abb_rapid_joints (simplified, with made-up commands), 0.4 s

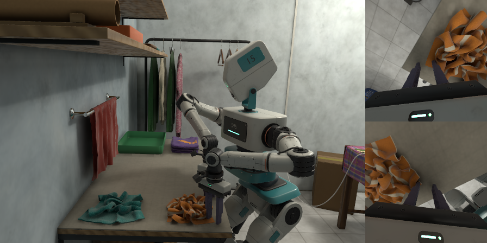R joints 113 -7 -115 99 -67 57 158, 324 95 738, -2 5 -100, -89 -45 0, 40. L joints 92 61 -97 113 -89 85 70, 404 274 740, -5 -2 -100, 32 -95 0, 39. Torso joints 202. Base. Camera 949 1175 1349, -40 -90 -20, -92 40 3
T_ROB_R: MoveAbsJ [113.1,-7.5,-115.5,98.5,-67.1,57.4,157.8], v10, fine, tool0;
T_ROB_R: g_MoveTo 40.3;
T_ROB_L: MoveAbsJ [91.8,61.0,-97.5,113.3,-88.7,85.1,70.4], v10, fine, tool0;
T_ROB_L: g_MoveTo 39.5;
Set_torso [201.7];
Set_base [0.0,0.0,0.0];

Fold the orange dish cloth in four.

T_ROB_R: MoveAbsJ [112.6,-7.7,-115.5,96.7,-66.9,58.0,156.5], v20, fine, tool0;
T_ROB_L: MoveAbsJ [91.7,60.1,-97.4,112.9,-88.7,85.0,71.0], v20, fine, tool0;
Set_base [-0.3,0.0,0.0];
